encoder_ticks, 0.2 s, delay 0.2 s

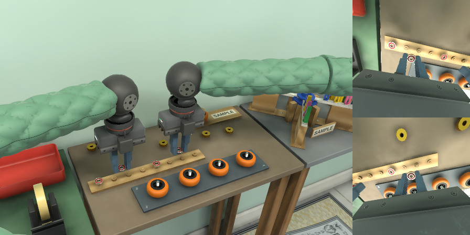R joints 93 4 -91 96 92 -88 71, 634 263 62, 0 0 -100, 37 -93 0, 21. L joints 120 77 -121 128 93 -84 72, 572 414 59, 0 0 -100, 38 -93 0, 21. Torso joints 467. Camera -79 365 667, 81 -10 -57, -9 -99 6
3104,2092,1008,3143,3099,1044,2852,21,3408,2919,670,3502,3112,1088,2862,21,467

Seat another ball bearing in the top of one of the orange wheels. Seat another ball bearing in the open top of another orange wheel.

3112,2199,1018,3243,3106,1034,2840,9,3408,2826,684,3537,3146,1116,2975,8,471
